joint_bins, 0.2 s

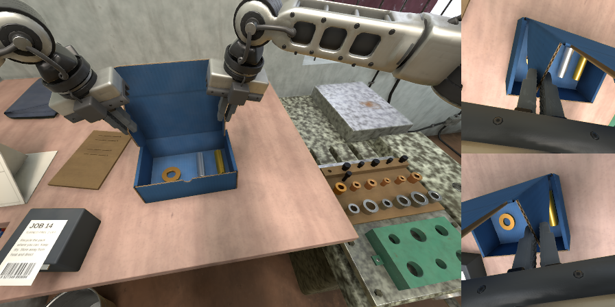R joints 93 20 -87 90 -90 76 -116, 482 15 193, 15 27 -95, 15 -96 -24, 7. L joints 98 64 -92 115 -88 76 -113, 440 225 193, 23 -19 -95, 22 -94 25, 6. Torso joints 450. Base. Head 0 49. Camera 119 0 470, 66 0 -75, 0 -100 0

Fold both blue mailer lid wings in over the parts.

122 143 126 155 109 109 137 0 121 144 127 150 108 106 130 0 128 128 128 128 128 128
